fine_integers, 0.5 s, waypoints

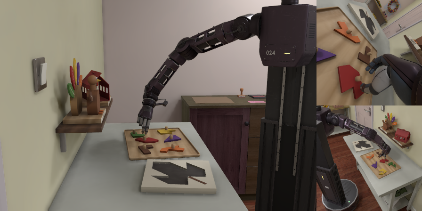R 274 -550 62, 14 -17 -98, 79 62 0, 34, tips 12 16 104, 20 62 105, 5 62 105, -8 33 56, -18 33 50. Base. Camera 1326 472 489, -73 -65 -21, -67 75 0
27359,-55023,6196,12893,26396,-1396,3403,1217,1565,10393,2027,6209,10506,519,6247,10490,-837,3341,5566,-1799,3291,5007,0,0,0

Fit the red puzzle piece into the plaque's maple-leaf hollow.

27434,-55032,4475,12901,26394,-1414,2589,1216,1962,10392,2030,5624,10509,517,5662,10494,-839,3344,5572,-1780,3292,5016,4,9,2
